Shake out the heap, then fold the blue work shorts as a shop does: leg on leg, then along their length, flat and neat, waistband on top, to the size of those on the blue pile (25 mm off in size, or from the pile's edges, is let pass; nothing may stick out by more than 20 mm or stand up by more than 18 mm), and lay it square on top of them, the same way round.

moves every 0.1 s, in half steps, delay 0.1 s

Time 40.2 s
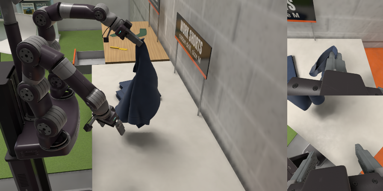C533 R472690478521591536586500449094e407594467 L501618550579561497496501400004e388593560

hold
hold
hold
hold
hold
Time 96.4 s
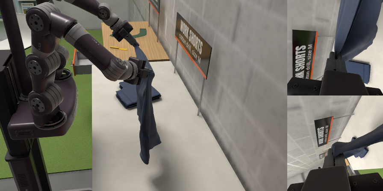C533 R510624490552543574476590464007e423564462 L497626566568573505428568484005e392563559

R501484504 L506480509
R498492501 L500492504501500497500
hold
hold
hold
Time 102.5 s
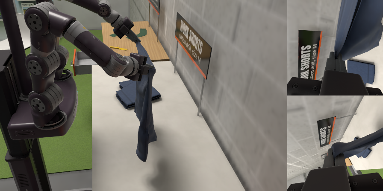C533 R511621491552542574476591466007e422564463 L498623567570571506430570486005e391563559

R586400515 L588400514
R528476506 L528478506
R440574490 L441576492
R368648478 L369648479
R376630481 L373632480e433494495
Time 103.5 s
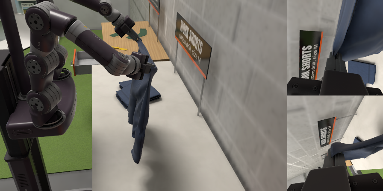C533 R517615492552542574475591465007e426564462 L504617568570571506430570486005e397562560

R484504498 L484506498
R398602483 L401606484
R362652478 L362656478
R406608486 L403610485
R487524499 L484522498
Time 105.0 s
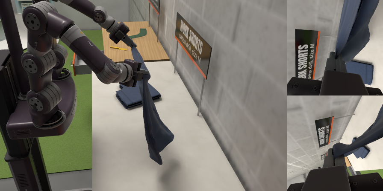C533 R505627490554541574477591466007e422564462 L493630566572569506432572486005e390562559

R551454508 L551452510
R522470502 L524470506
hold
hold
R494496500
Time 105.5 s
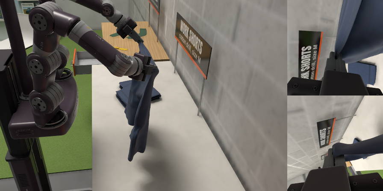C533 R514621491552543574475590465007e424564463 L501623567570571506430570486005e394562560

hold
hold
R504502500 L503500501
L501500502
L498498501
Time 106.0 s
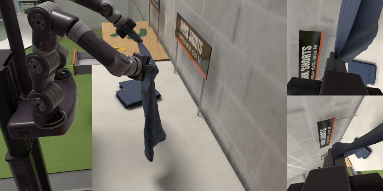C533 R514621491553542574475591465007e424564463 L501623567570571506430570486005e394562560

hold
R497498499
hold
hold
hold
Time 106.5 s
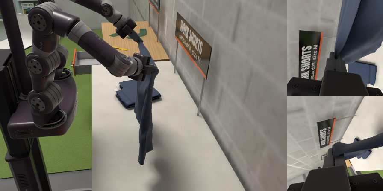C533 R514621491553542574476591465007e425564462 L501623567570571506430570486005e394562560

hold
hold
hold
hold
hold
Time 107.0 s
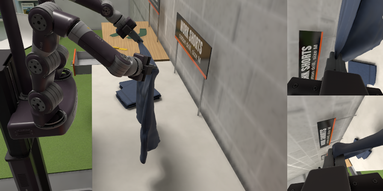C533 R514621491553542574476591465007e425564462 L501623567570571506430570486005e394562560

hold
hold
hold
hold
hold
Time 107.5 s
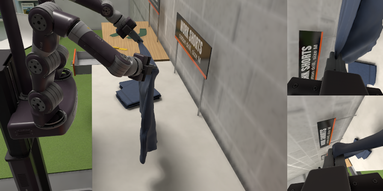C533 R514621491553542574476591465007e425564462 L501623567570571506430570486005e394562560

hold
hold
hold
hold
hold
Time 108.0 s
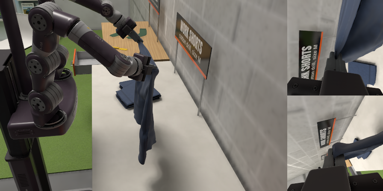C533 R514621491553542574476591465007e425564462 L501623567570571506430570486005e394562560

hold
hold
hold
hold
hold
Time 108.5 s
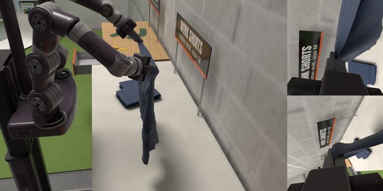C533 R514621491553542574476591465007e425564462 L501623567570571506430570486005e394562560

hold
hold
hold
hold
hold
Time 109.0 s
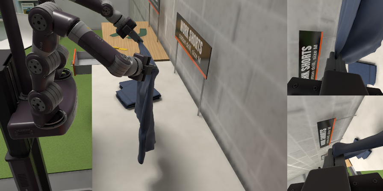C533 R514621491553542574476591465007e425564462 L501623567570571506430570486005e394562560

hold
hold
hold
hold
hold
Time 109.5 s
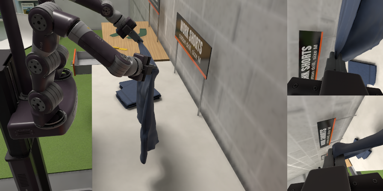C533 R514621491553542574476591465007e425564462 L501623567570571506430570486005e394562560

hold
hold
hold
hold
hold
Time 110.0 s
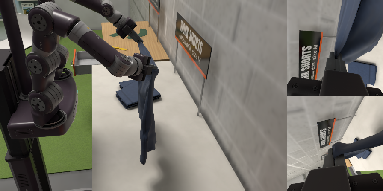C533 R514621491553542574476591465007e425564462 L501623567570571506430570486005e394562560

hold
hold
hold
hold
hold
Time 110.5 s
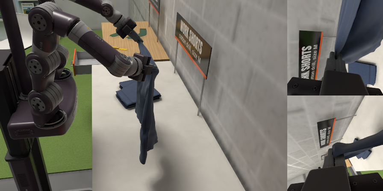C533 R514621491553542574476591465007e425564462 L501623567570571506430570486005e394562560

hold
hold
hold
hold
hold
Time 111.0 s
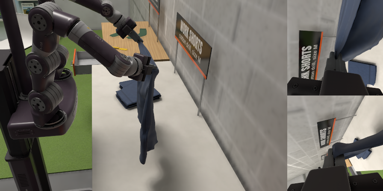C533 R514621491553542574476591465007e425564462 L501623567570571506430570486005e394562560

hold
hold
hold
hold
hold
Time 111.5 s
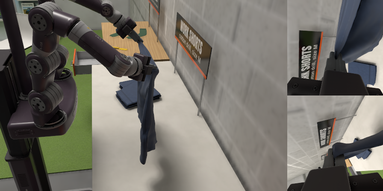C533 R514621491553542574476591465007e425564462 L501623567570571506430570486005e394562560

hold
hold
hold
hold
hold
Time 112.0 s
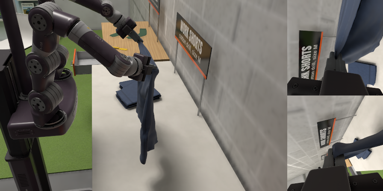C533 R514621491553542574476591465007e425564462 L501623567570571506430570486005e394562560

hold
hold
hold
hold
hold
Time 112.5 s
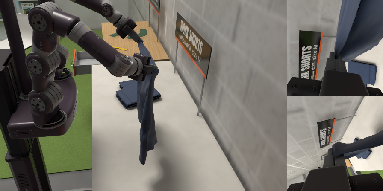C533 R514621491553542574476591465007e425564462 L501623567570571506430570486005e394562560

hold
hold
hold
R519500503502504499500 L517500506500500496500
R542502507504506499500 L540502510501500493500
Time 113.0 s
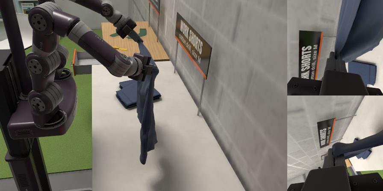C533 R514621491553542574476591465007e425564462 L501623567570571506430570486005e394562560

R565508511503508497500 L566506514503500490500
R581510513503510497500 L580508517504500488500
R592510515505512496500 L592508519505500485500
R597510515505512496500 L597508521506500483500
R597512515504514494500 L597508521505500481500
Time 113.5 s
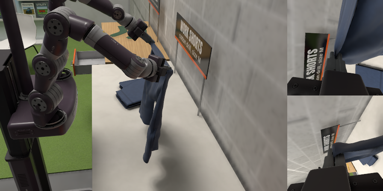C533 R532624494558539572475592470007e438568462 L519625571575565507436576487005e410564561

R597512515504514494500 L595508522503500481500
R590512514504514494500 L589508523504500483500
R584514511504512494500 L584510520504500483500
R579514509504512494500 L579512520504500483500
R577516508504512494500 L575514520505500485500
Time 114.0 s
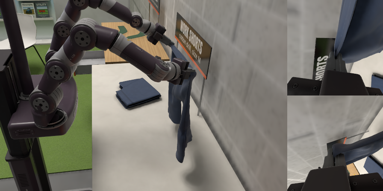C533 R557628499566535567475594475007e456577463 L544629576583555509446584490005e431572563

R577518510504510494500 L573516520505500485500
R577520510504510494500 L575518520505500485500
R573522510504510494500 L573522520505500485500
R568526507504510494500 L566524519503498486500
R555528504504510494500 L552526518503498486500
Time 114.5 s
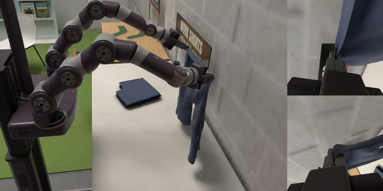C533 R577634502571531563477595480007e471591465 L565635580589545510455589494005e448584566

R541528501504510494500 L538526515504498488500
R523530499 L522528511
R506532498501504497500 L505530507
R490536496500500500500 L486536503502500499500
R475540493498498501500 L474540500501500502500
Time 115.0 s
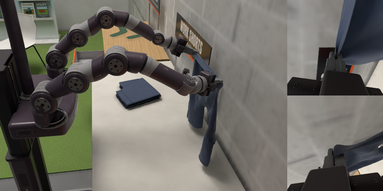C533 R587643503575527560479596484007e478602467 L575643582591539512461592495005e457594567

R467544492496496501500 L465544499500500504500
R460546492497494503500 L461548499500500504500
R458552491497494503500 L456550498500498504500
R455552490497494503500 L454552497500498504500
R451554490497492503500 L450554494500500506500
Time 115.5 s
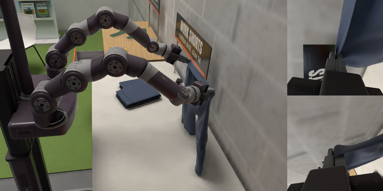C533 R580655502572529563478596481007e478602465 L567656581590542511458591495005e456593567

R451554490496490501500 L452552493500500506500
R467534494 L466534496500500504500
R486512497498498501500
hold
hold
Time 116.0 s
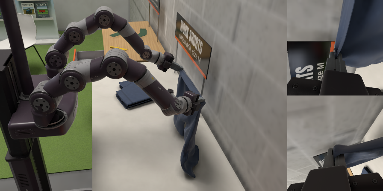C533 R571665501567532567478595477007e478603463 L558666579588546511454589495005e455593567

R492502497 L492502501
R471526492497494499500 L471526497499500503500
R446550489494488500500 L448550493500500504500
R430566487492486501500 L432566491499500507500
R422572488492484501500 L425570489499502507500
